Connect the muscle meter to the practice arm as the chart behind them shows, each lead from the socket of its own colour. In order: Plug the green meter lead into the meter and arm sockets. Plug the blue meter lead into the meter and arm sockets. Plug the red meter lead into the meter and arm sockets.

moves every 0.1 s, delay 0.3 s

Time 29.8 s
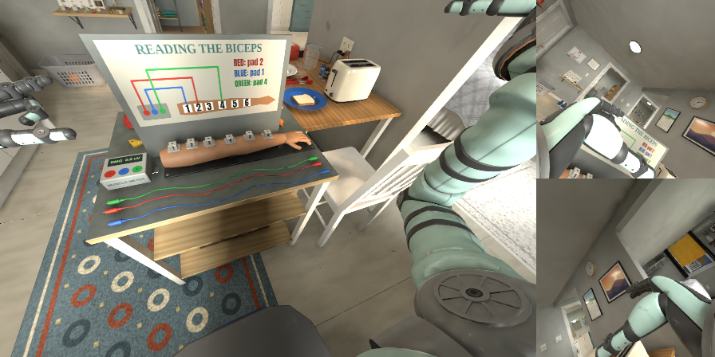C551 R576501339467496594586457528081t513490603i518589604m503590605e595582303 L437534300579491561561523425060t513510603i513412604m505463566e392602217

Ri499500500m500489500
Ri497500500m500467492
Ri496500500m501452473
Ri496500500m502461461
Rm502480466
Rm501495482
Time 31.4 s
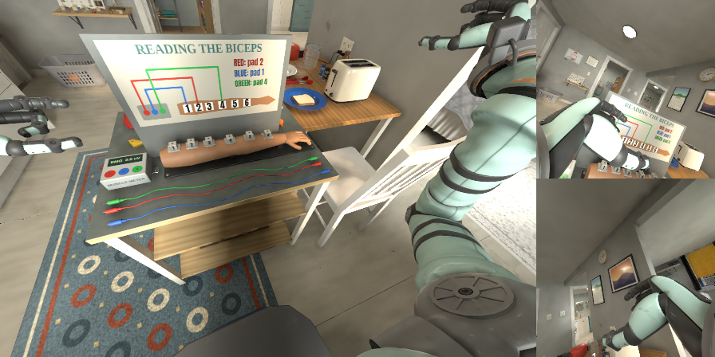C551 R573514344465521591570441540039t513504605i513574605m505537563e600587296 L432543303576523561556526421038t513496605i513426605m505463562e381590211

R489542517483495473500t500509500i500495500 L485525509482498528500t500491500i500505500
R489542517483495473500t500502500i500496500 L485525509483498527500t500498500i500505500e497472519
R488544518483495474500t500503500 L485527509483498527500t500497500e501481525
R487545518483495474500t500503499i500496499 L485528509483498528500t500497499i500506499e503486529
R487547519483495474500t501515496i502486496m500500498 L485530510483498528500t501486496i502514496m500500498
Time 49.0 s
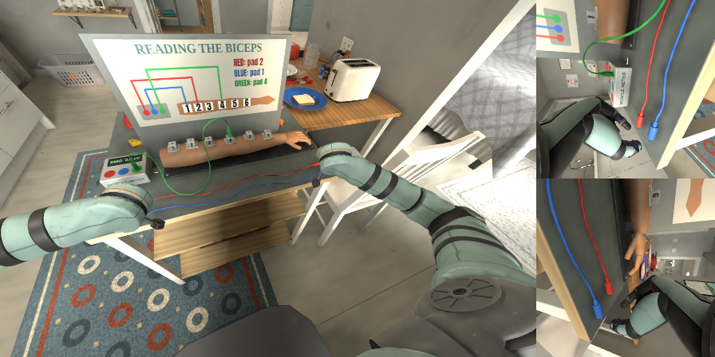C551 R562613361559577524464498593012t512522604i513557605m505537563e608584290 L408612302440577478537502407012t513478605i513444606m505463562e385567245

R500505498 L500506498
R500501498 L500502499
R500500499 L500500499
hold
hold
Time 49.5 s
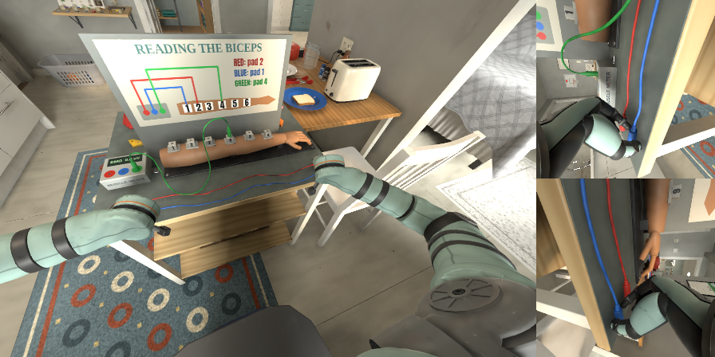C551 R562621361559577524464498593012t512522604i513557605m505537563e607587288 L408621302440577477537502407012t513478605i513444606m505463562e386572244

Rt501505500i500496500 Lt501496500i500506500
hold
Ri500495500 Lt501495500i501507500
Rt502505500i501495500 Lt501495500i501507500
Rt501504500i501494500 Lt501495500i501508499
Rt501504500i501493500 Lt500495500i501509499
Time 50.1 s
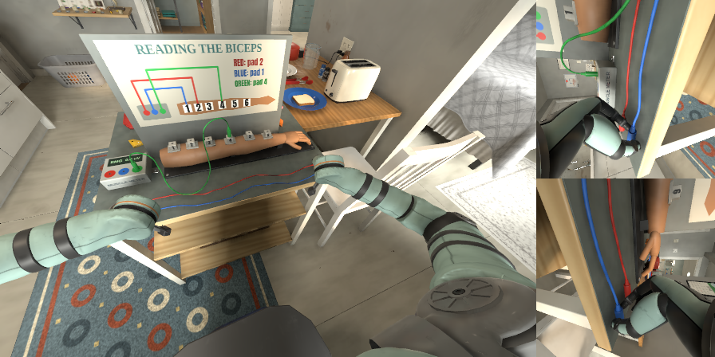C551 R562621361559577524464498593008t511525604i512555605m505537563e607587289 L408621302440577478537502407009t512476605i513446606m505463562e386572244

Rt501504500i501492499 Lt501496499i501508498
Rt501503499i501493498 Lt502488496i503515494m500500498
Rt502511496i503486495m500500498 Lt503481492i504522490m500500497
Rt503519492i504479491m500500497 Lt503478491i505524489
R500498499t503521491i504477490 L501499498i505525489m500500497
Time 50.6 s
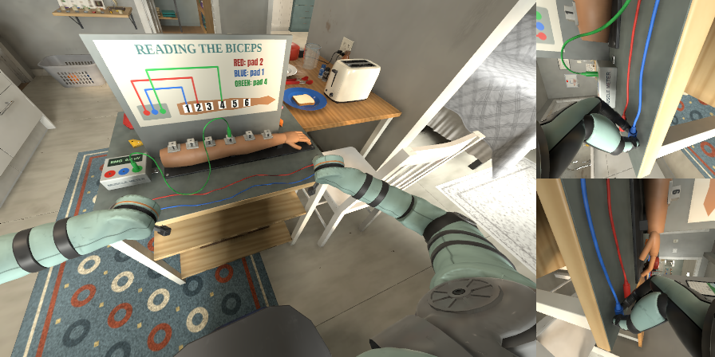C551 R562621361559577524464498593003t512529605i513552607m505537563e607587289 L408621303440577478537502407003t512472605i513450607m505463562e386572244

R500494498m500500497 L500497498
R499486498 L500492499m500500497
R496478499500501501500t501514495i502483493m500500497 L500486499t502482493i504521491
R487471499499501505500t501508497i501488496 L500482499501499498500t502488496i503514495m500500497
R475466498498501510500m500500497e484499517 L499479501503499496500t501489497i502512496
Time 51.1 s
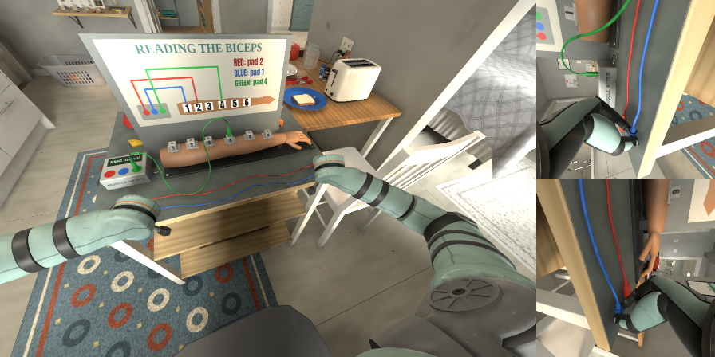C551 R562620360559577524464498593000t513531604i514550606m505537559e607587288 L408621302440577478537502407001t512471604i513452606m505463558e386571244

R463464498496502514500t502510497e475502522 L497478505504499492500m500500498
R453463498495503518500i501489496m500500498e466504526 L495477508507498487500m500500498
R449462497495503520500m500500498 L493477510509498482500t502488496m500499498
R448461497496503521500 L492478511510498480500
R448461497496503521500m500501498 L492478512511497479500t502486495i502514494
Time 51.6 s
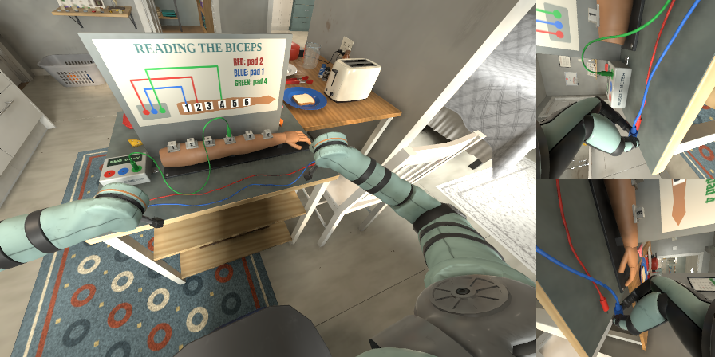C551 R551605360548585520467497594001t512529604i514550606m505537555e601586295 L408612304445581480538503408002t512472605i514452606m506463555e383566243

R449462497495502521500t502512496i502489496 L493478512512497478500t502484494i503517493
R449463497495502521500t502514495i502487495 L493478513512497478500t502482493i503518492
R449464496496503521500t502517494i503485494 L492480513512497478500t503480492i504520491
R448470496496503521500t502518493i503482493 L492483513512498478500t503478491i503522490
R447478497496502520500t503520492i504481492e460499507 L492487513512498479500i500523489
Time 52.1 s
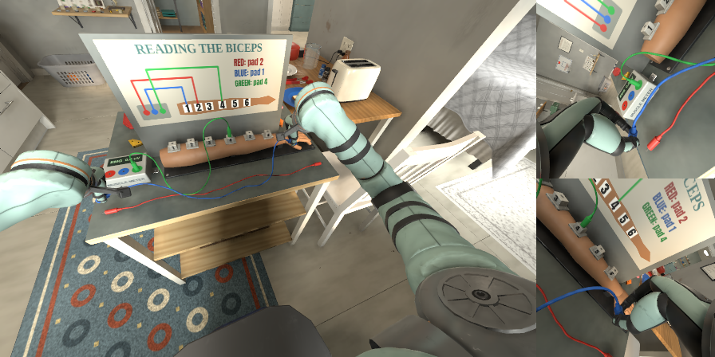C551 R522585359512599509474494596002t512529604i513549606m505538553e580584309 L405601311480598496544505410002t513472605i513452606m506462553e377561233

R444489497496502521500t503522491i504479491e458508501 L492492514512497479500t505478491
R442500496496502521500e460514496 L492497515512497478500
R441507497496503521500 L492500515512497478500
R440509497496503521500i504478490 L492501516512497478500
R440510496496503521500 L493503516511497479500
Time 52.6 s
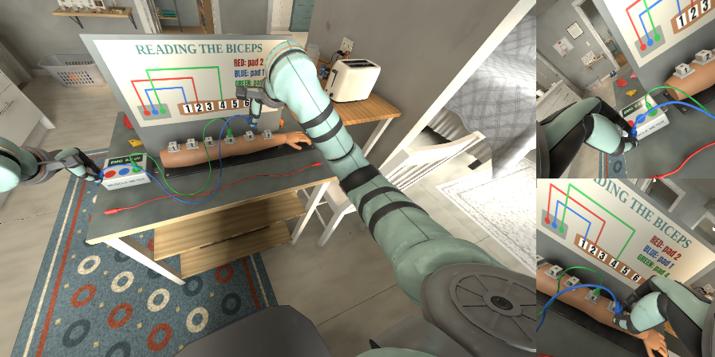C551 R490572357474597500481495598001t512530604i513549606m505538553e559580315 L402593320520596518551505414001t511471604i514452606m506462553e374561224

R440510496497503521500 L493504515511497480500
R443510498497503520500 L494506515509498483500t506478491
R448511500497502518500 L495508514507498488500
R459513503498502514500 L496508512505498493500
R474515507500502509500e490500495 L498508510503499497500
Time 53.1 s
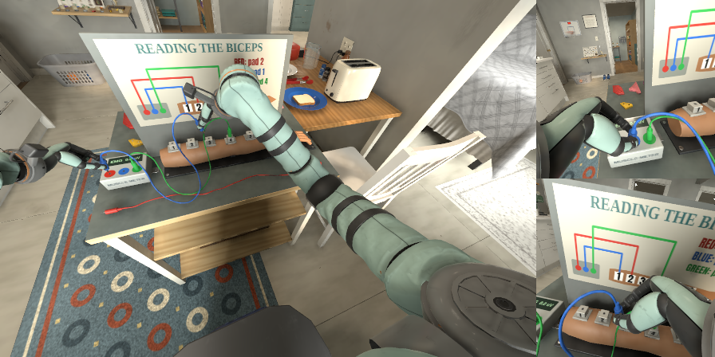C551 R459576355443582494487498599001t512530604i514550606m505538553e540587309 L399593329551578536556502417001t511471604i514452606m506462553e376571220

R488513509501501505500e499496501 L499507508501500499500t504484494i503516493
R497508508e503495504 L500504505t503489496i501511496
R501505506e502497504
Rt504515495i502484494e501499502 L501499500i496513495
Rt504510497i501489496 Li500511496
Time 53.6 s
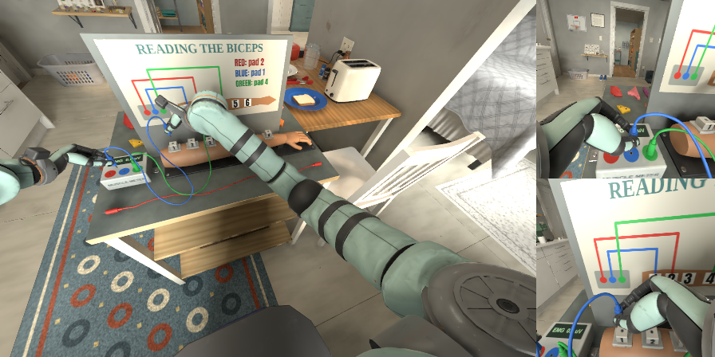C551 R435582356425565492490501599001t512530604i514550606m505538553e531587306 L396598336562564544558500418002t513472604i514452606m506462553e379577224

hold
Ri500489496
hold
hold
L502497500
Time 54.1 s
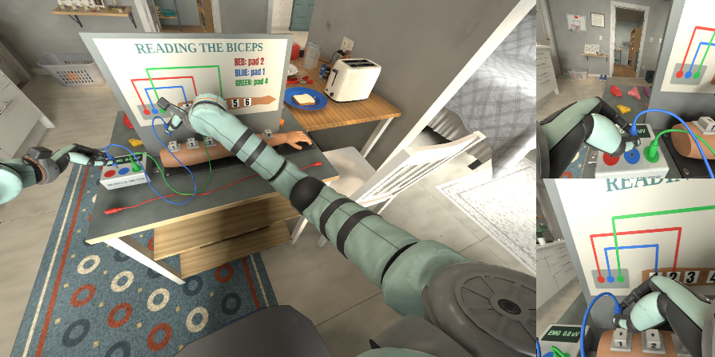C551 R434584358424565493490500600002t513530605i514550606m505538553e531586307 L396599337562564544558500418002t515472604i513452606m506462553e379577224

hold
hold
Rt500511496 L502498499t500488497
hold
hold
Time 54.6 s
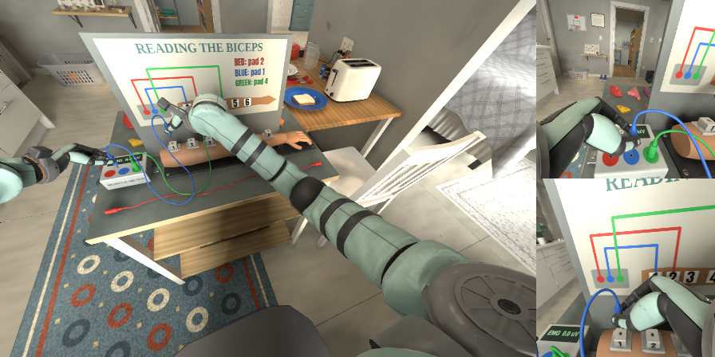C551 R434584358424565493490500600002t514529605i513550606m505538552e531586307 L396598337562564544558500418002t515472604i513452606m506462553e379577224

hold
hold
hold
hold
hold
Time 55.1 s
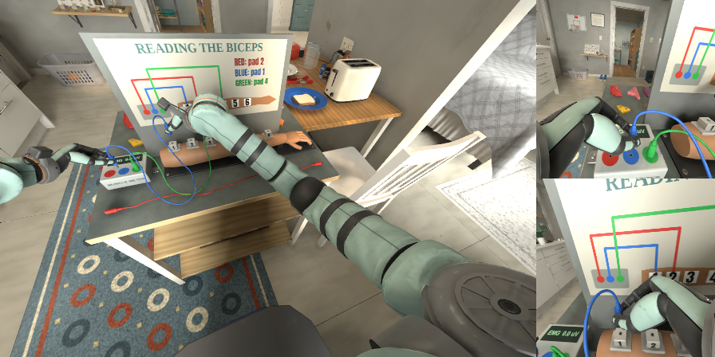C551 R434584358424565493490500600002t513529604i513550606m505538552e531586307 L396598337562564544558500418002t514472605i513452606m506462553e379577224

hold
R500505498501500501500 L503506501503500501500t499489496i502512496
R498511498502500501500 L504513502505500502500
R499508499502500501500 L503509501
hold
hold
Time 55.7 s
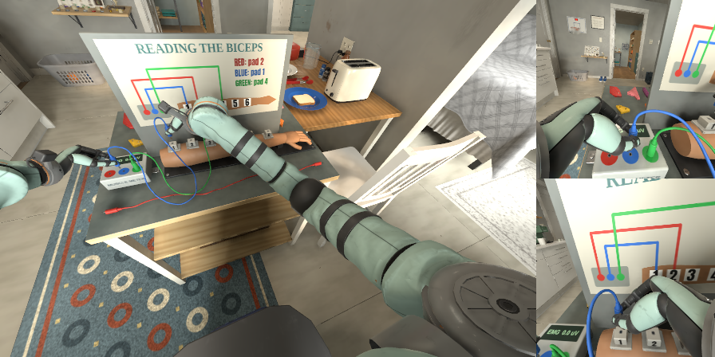C551 R434587358424564493490499600002t513529604i513550606m505538552e531587306 L397601338562564546558503418002t514472605i513452606m506462553e380579224

hold
hold
hold
R501498499
Rt500511497
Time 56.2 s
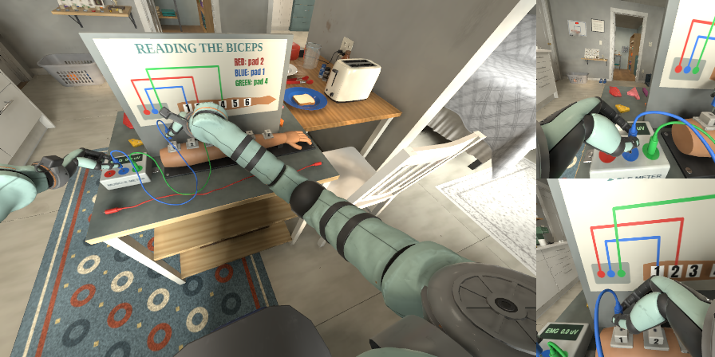C551 R433588358423564494490497599002t513529604i513550606m505538552e532588306 L397602338561563547558505419002t513472604i513452606m506462553e380581224

hold
hold
R502499499 L502498498
L503498498
R501500499
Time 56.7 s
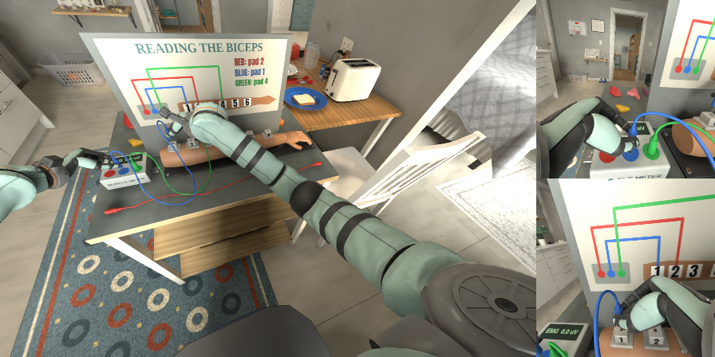C551 R433588358423564494490497599002t513529605i513550606m505538552e532588306 L397602338561563547558504419002t512472604i513452606m506462553e381581224

R501501499 L502500499
R501502499 L501502499
R501502499 L501502499
R502502499 L501502499
R502502499 L502502499
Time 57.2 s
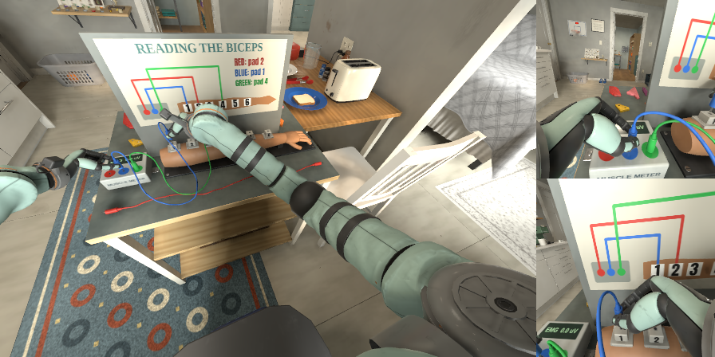C551 R433589358423564494490497599002t512529605i513550606m505538552e532589305 L397603338561563547558505419002t512472604i513452606m506462553e381581224

hold
Rt500512496 Lt501487496i502514495
Rt500514495i502487496 Lt502485495i503516494
Rt501516494i503485495 Lt502483494i503518493
R501500500t501521491i504479491 L501500499t503477490i505523489
